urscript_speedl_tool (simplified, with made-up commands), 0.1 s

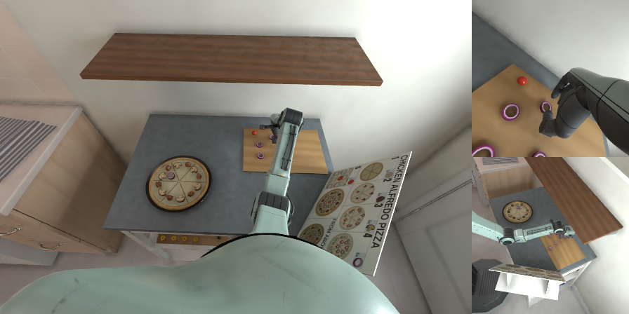R 182 745 677, 0 100 2, 4 -2 100, 20, tips 22 29 129, 23 84 131, 8 52 89, -13 49 79. Base. Head 26 54. Camera 772, 0 81 59, 100 0 0

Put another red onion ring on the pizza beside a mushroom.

speedl(in_tool([0.001, 0.001, 0.058, 0.00, 0.00, 0.00]), a=5)
rq_move(210)
set_thumb([0.000, 0.000, 0.000])
set_index([0.000, 0.000, 0.000])
set_middle([0.000, 0.000, 0.000])
set_ring([0.000, 0.000, 0.000])
set_base([0.000, 0.000, 0.00])
set_head([0.00, 0.00])
